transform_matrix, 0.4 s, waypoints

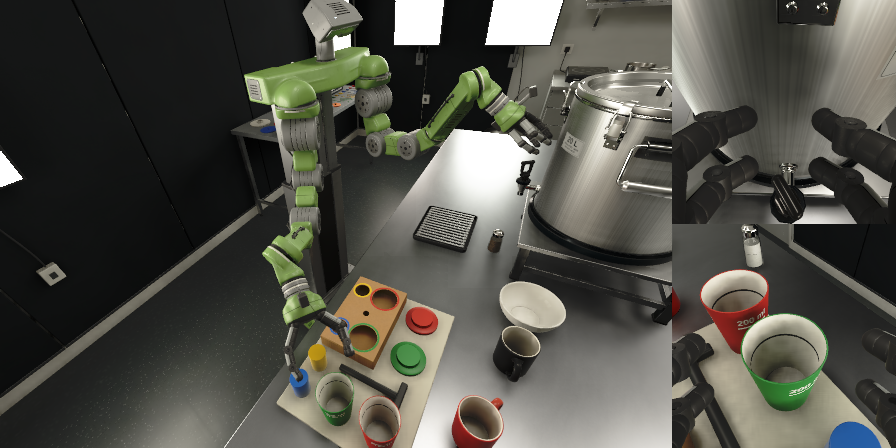R 549 -628 140, 79 -35 -50, -41 -91 0, 98, tips 18 -57 147, 18 57 147, -18 57 147, -18 -57 147. L 692 163 366, 80 16 -57, 19 -98 0, 33, tips 18 25 146, 18 -25 147, -18 -25 147, -18 25 147. Base. Camera 823 -826 751, -56 56 -60, 75 66 -8
right matrix: 0.457 -0.409 0.790 0.549 -0.205 -0.913 -0.353 -0.628 0.866 -0.001 -0.501 0.140; gripper: 0.098; thumb: 0.018 -0.057 0.147; index: 0.018 0.057 0.147; middle: -0.018 0.057 0.147; ring: -0.018 -0.057 0.147
left matrix: 0.563 0.194 0.803 0.692 0.111 -0.981 0.159 0.163 0.819 0.000 -0.574 0.366; gripper: 0.033; thumb: 0.018 0.025 0.146; index: 0.018 -0.025 0.147; middle: -0.018 -0.025 0.147; ring: -0.018 0.025 0.147
base: 0.000 0.000 0.000

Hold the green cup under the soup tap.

right matrix: 0.458 -0.407 0.790 0.559 -0.200 -0.914 -0.354 -0.632 0.866 0.005 -0.500 0.127; thumb: 0.018 -0.056 0.147
left gripper: 0.034; index: 0.018 -0.025 0.146; middle: -0.018 -0.025 0.146; ring: -0.018 0.025 0.146
